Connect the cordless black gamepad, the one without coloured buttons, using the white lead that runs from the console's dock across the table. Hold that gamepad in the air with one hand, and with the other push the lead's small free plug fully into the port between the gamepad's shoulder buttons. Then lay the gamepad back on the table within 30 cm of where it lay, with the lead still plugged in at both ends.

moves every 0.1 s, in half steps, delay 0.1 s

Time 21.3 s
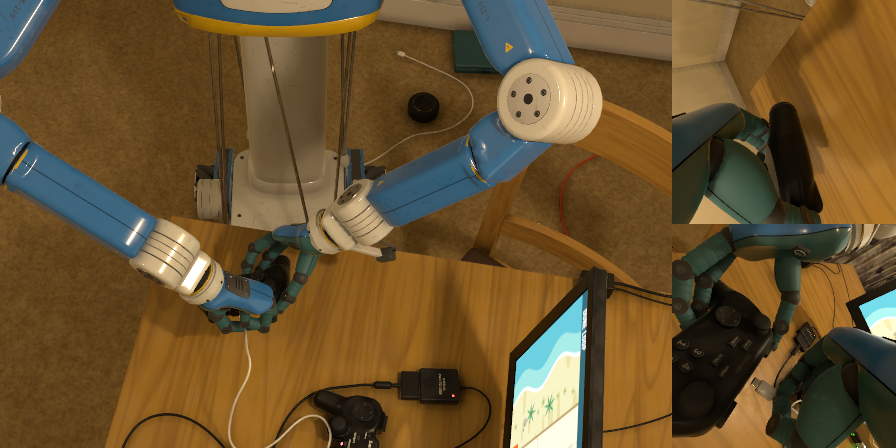C560 R475847405496597478599506509000t517538606i519551608m507545564e389763447 L483851424452563439553466422064t515492625i521418625m504409625e569747436

R497498511502502499500
R497500511502504499500
R497500511
R497500514500502500500t503512493i503488492m500500499
R497500514502502499500t503514491i503486490
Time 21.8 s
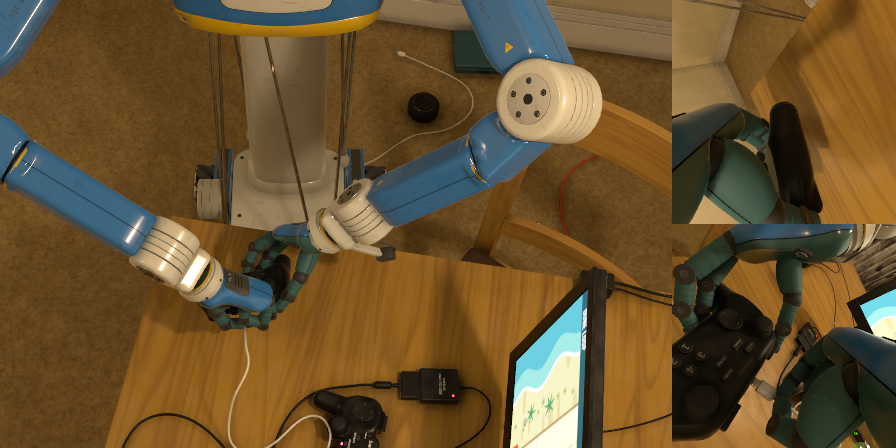C560 R475847406496598479600506507000t517538606i519551608m507545564e387763448 L483851425452563440552466422064t515492625i522418625m504409625e569747436

R498502515502504499500t503516490i503485489
R498502515t504518488i504483486
Rt504520487i504481485
R498502513t504521486i504480484
Lt506462492i498525496m500517498
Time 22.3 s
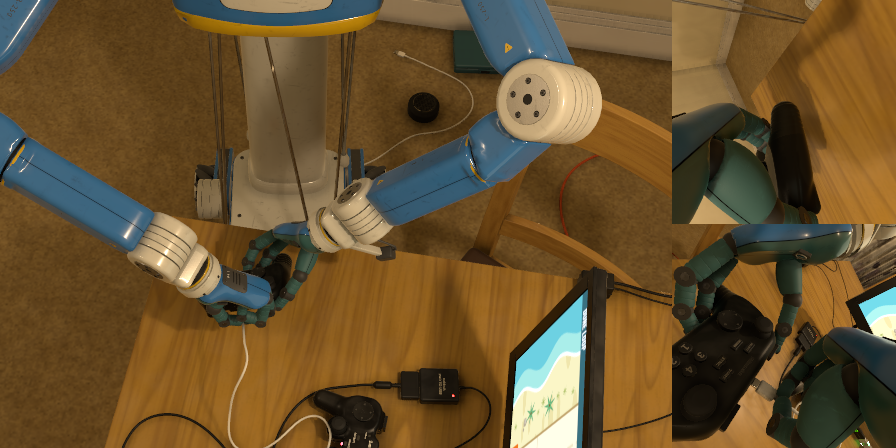C560 R474847408496598479600505505000t516539606i519551608m507545563e386764449 L483851426451563440552466422064t513492624i522418625m505408625e569747436

hold
hold
R502500503500498500500
R503498498498496501500
R505496492498494501500 Lt507462492
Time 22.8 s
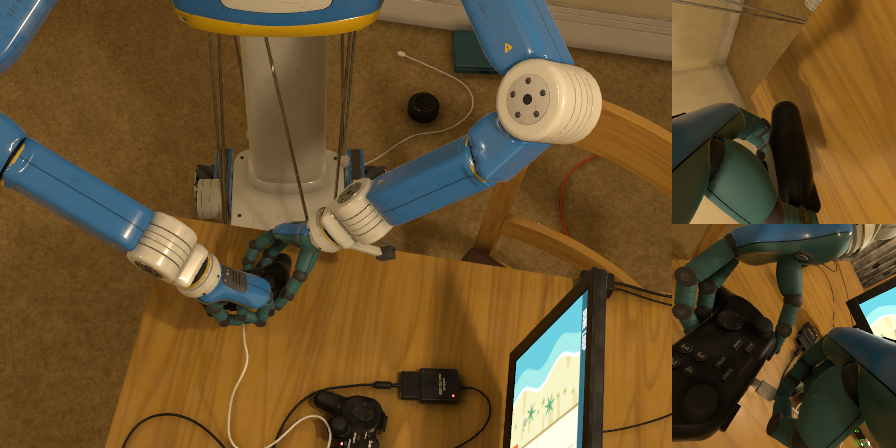C560 R474847407496598479600505506000t516539607i519551609m507545563e387764448 L483851425451563440552466422064t514491624i522417625m505408625e569747436

R506494491499494503500
R505494490
R505494492t504520487i504481485
Rt503516490i503484488m500501499
Rt503512493i503488491m500501498 Lt501461492
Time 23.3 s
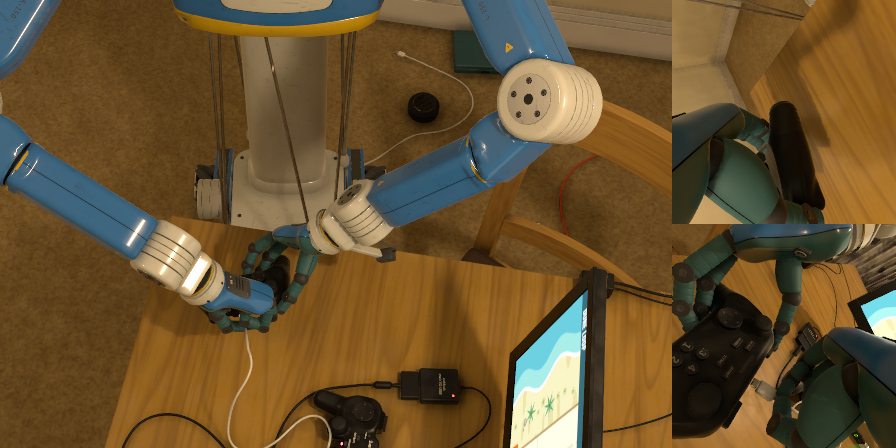C560 R475847405496598479599506509000t516539607i519551609m507545563e389763447 L483851424452563439553465422064t519492625i521418625m504409625e569747436

Rt502511494i502489492m500501499
hold
Rt503511494m500500501 Lt500461492
R501498502501498497500
R504502500506496494500e508506497
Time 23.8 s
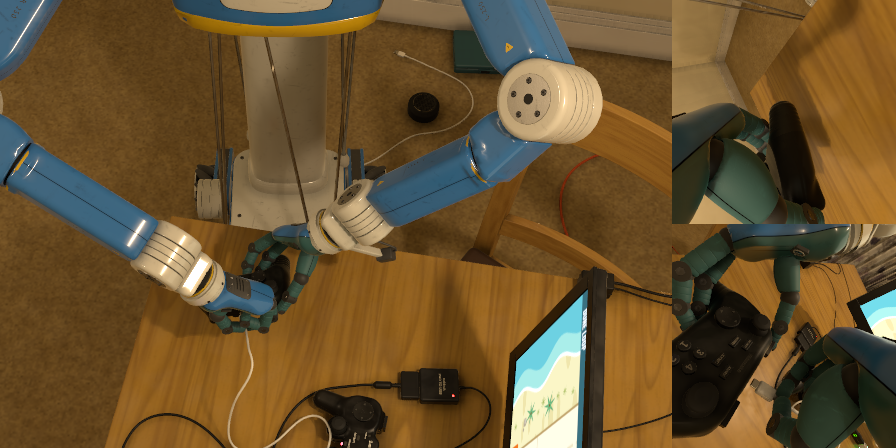C560 R475847405496598479599506509000t516539607i519551609m507546562e389763447 L483851424452563439553466422064t519492625i521418625m504409625e569747436

R507502500506494491500 Lt499461492
hold
hold
hold
hold
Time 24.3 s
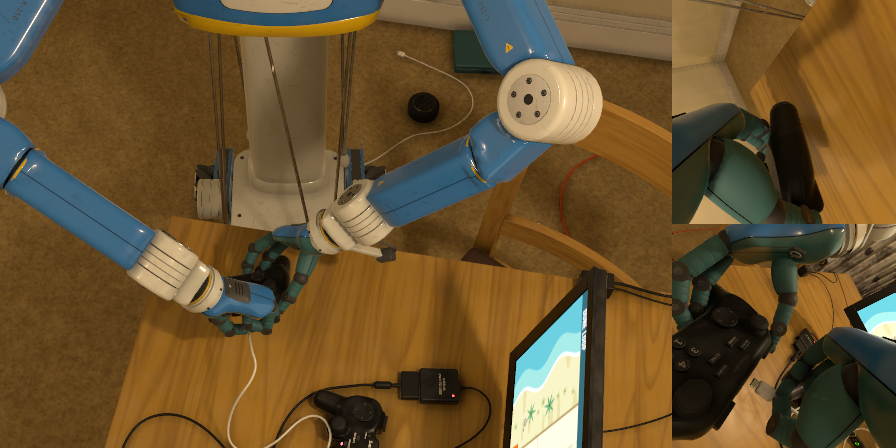C560 R477847404501598482599502512000t517539607i520551609m507546562e389765447 L483851424452563439553466422064t516492625i521418625m504409625e569747436

hold
hold
R500498504
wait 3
R497496502502502499500
R495496503503504498500
R496496505
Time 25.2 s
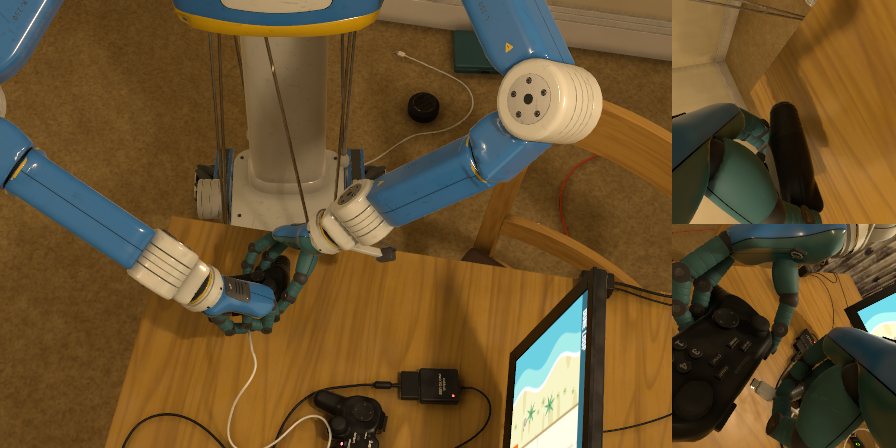C560 R476847405501598482599501511000t517539607i520551609m507546562e389765448 L483851424452563439553466422064t516492625i521418625m504409625e569747436

R499496506
R500496507
R498498508500502500500
R497500511
R497500511502502499500
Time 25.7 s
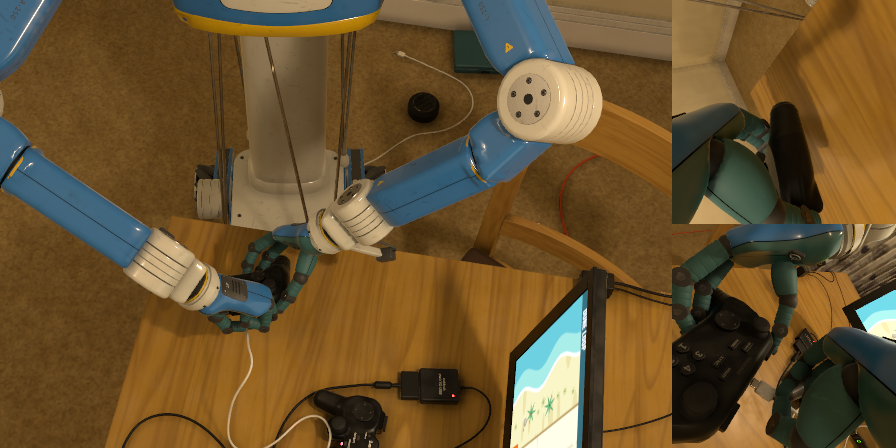C560 R476847406501599483600500510000t517539607i520551609m507546562e388765448 L483851424452563439553466422064t515492625i521418625m505409625e569747436

R498500513502502499500t502512493i502488492
R498500513t503514491i503486490
R497500514500502500500t503516490i503485488
R497502514502502499500t504518488i504483486
Rt504520487i504481485
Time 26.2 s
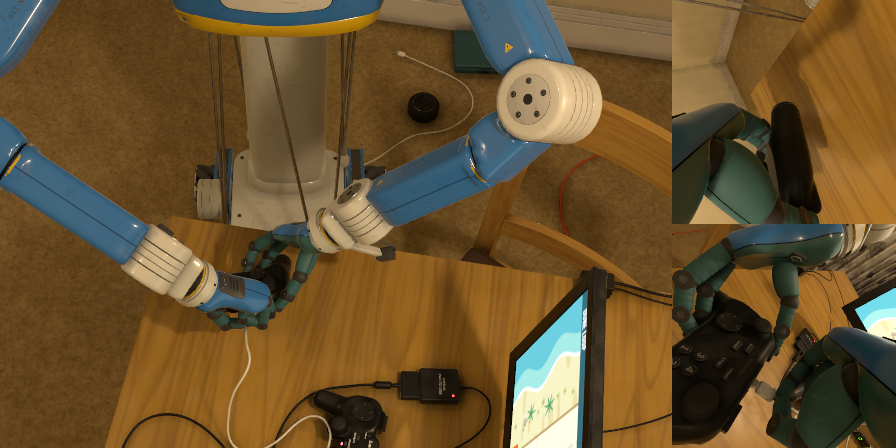C560 R475848407502599484600500508000t516539607i519551609m507546562e387765449 L483851425451563440552466422064t513492624i522418625m505408625e569747436

Rt505521485i505480483
hold
Lt506462492
R501500509
R500500512498502501500
R498500515496504500500
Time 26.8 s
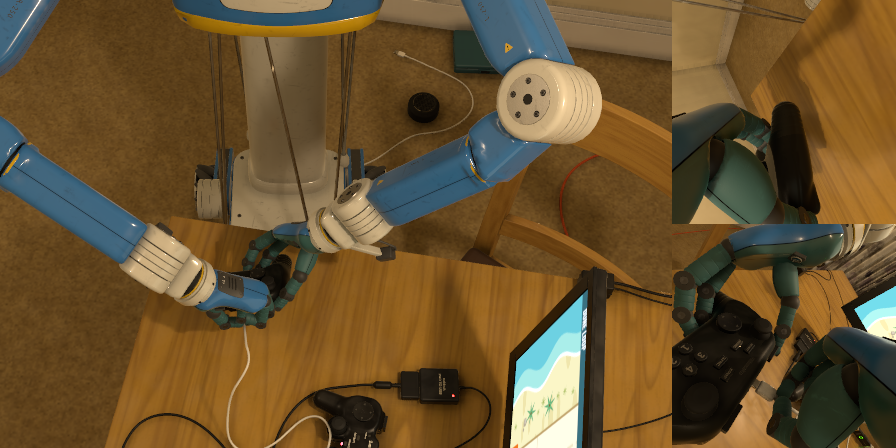C560 R475848408502599484600499507000t516539607i519551609m507546562e387765449 L483851425451563440552466422064t513492624i522418625m505408625e569747436

R495502519494506499500
R495502519 Lt507462492
R496504521502504499500
R496504521503504498500
R496506521
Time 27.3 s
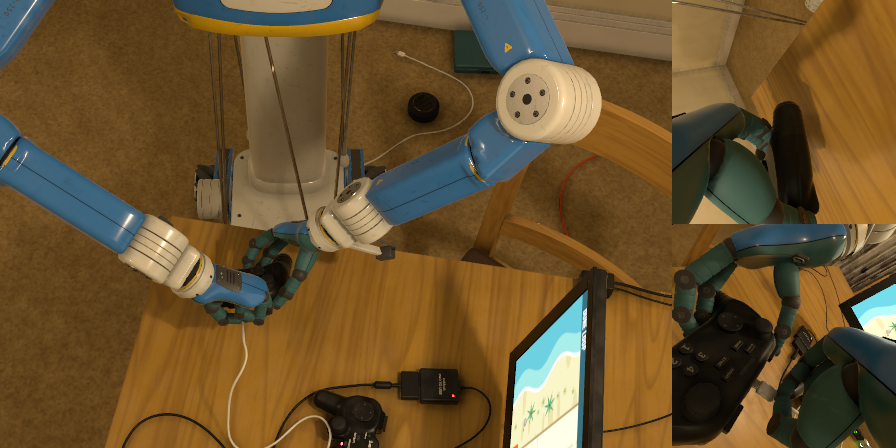C560 R474848409502598482600498503000t516539607i519551609m507546562e384764451 L483851426451564441551466421064t512491624i522417626m506407625e569747436

Lt510463492i497527495m499520498
hold
hold
R499504517500498500500e499496498
R499504522498496501500e498500501
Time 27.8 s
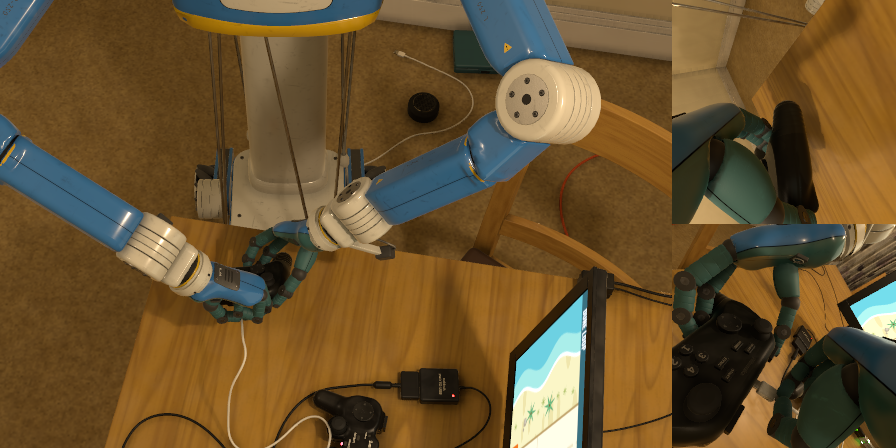C560 R474848410503598482600498502000t516539607i519552609m507546562e384764451 L483852427451564441550466421064t513490624i522416626m506406625e569747436

R498504523e497500502 Lt511464492
R499506524500500500500
hold
R497506518503500501500
hold
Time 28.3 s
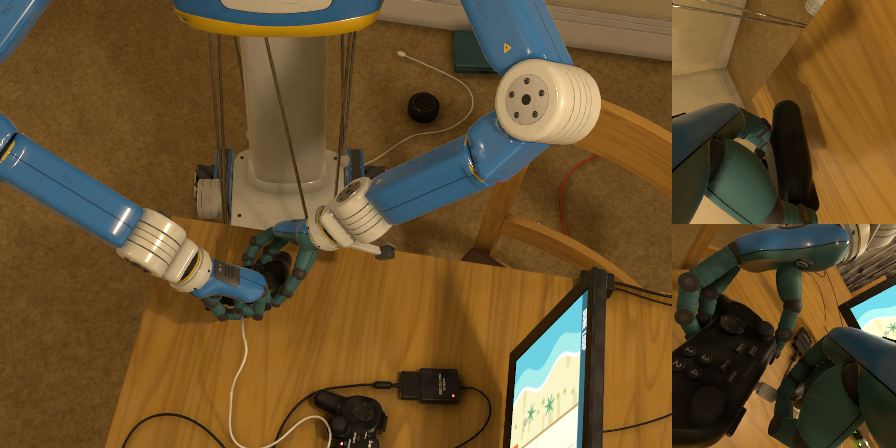C560 R474848411503598480600497503000t515539607i519552609m507546562e383764451 L482852427450564441550466420064t514489625i522416625m506406625e569747436

R499506517
Lt511465492m498521498
R499506517
R498506520502500499500
R496508524502502499500 Lt503463491i499527495m500518498
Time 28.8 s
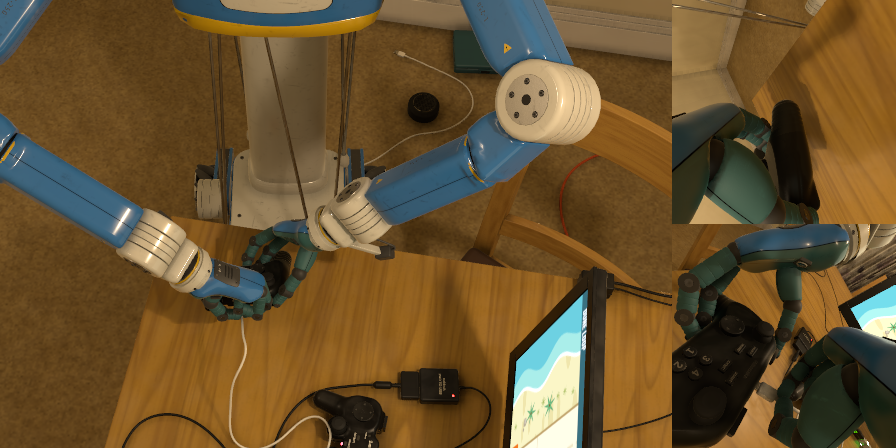C560 R474848411503598481600497503000t515539607i519552609m507546562e383764451 L482852427450564441550466420064t516489625i522415625m504406625e569747436

R495508522502504499500
hold
hold
Lt506465492m498521499
hold
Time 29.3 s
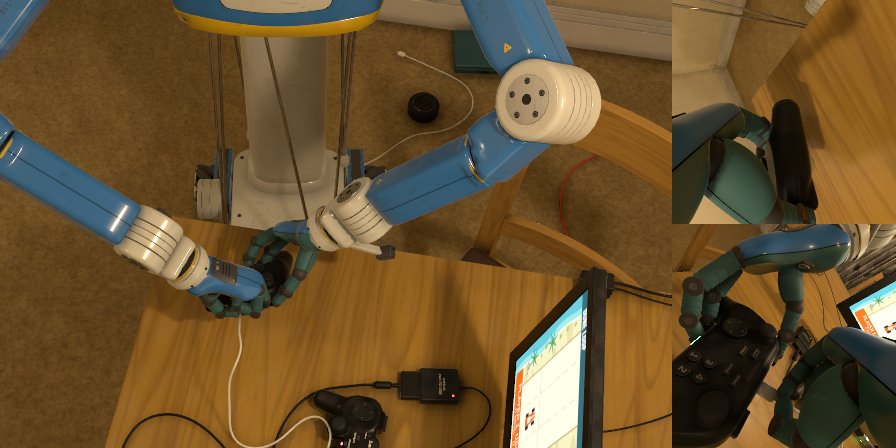C560 R473848412504598481600496501000t515539607i519552609m507546562e382764452 L483852427451564441550466421064t513488624i524415625m506404625e569747436

hold
R504504510504496502500
R506502501505494504500 Lt508465492
R509500495505492504500
R509498492502494503500
R506496491499494503500
